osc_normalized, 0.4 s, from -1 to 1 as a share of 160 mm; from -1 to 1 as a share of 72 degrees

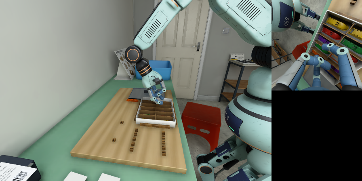R 376 22 904, -55 -4 -84, 84 -6 -55, 35, tips 0 27 106, 21 12 146, -22 13 147. Base. Camera 378 592 1181, 21 -90 -39, -97 -22 -2

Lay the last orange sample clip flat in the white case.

[0.237, -0.150, 0.022, -0.232, -0.108, -0.397, 0.50, 0.000, 0.000, 0.000, 0.000, 0.000, 0.000, 0.000, 0.000, 0.000, 0.000, 0.000, 0.000]
